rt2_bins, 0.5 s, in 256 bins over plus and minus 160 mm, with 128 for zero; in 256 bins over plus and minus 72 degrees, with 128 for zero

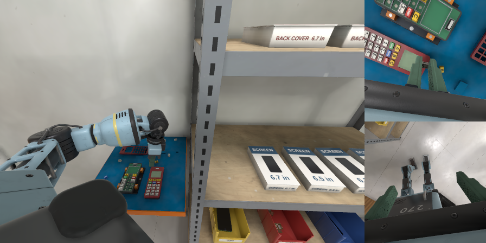R 264 -141 357, 0 0 -100, 0 -100 0, 110. L 420 448 59, -16 14 -98, 63 78 1, 13. Base. Head 39 32. Camera 151 57 547, 66 54 -52, 63 -78 0

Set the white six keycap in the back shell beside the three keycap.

0 128 128 128 128 128 128 0 62 129 128 128 128 34 232 128 128 128 128 128
